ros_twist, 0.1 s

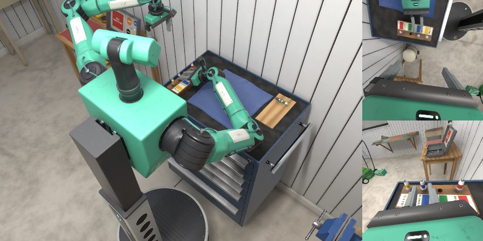R 530 238 1041, -18 89 -41, 98 19 0, 28. L 488 336 1284, -1 0 -100, -100 1 1, 110. Base. Camera -299 -613 2175, 41 46 -79, 68 -73 -7

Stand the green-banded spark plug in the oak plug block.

right_twist: {linear: {x: 0.045, y: -0.145, z: 0.081}, angular: {x: -0.20, y: 0.41, z: -0.26}}
right_gripper: {position: 0.030}
left_twist: {linear: {x: 0.000, y: 0.000, z: 0.000}, angular: {x: 0.00, y: 0.00, z: 0.00}}
left_gripper: {position: 0.110}
cmd_vel: {linear: {x: 0.000, y: 0.000}, angular: {z: 0.00}}
